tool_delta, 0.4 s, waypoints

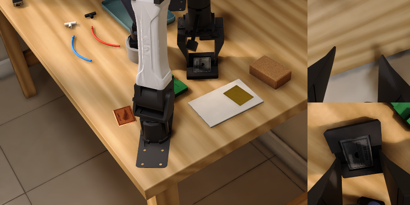R 34 835 1035, 0 100 0, -100 0 6, 66. L 210 704 1320, -4 100 -3, 10 4 99, 75. Camera 856, -7 68 73, 99 11 0

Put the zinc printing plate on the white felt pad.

R500500504
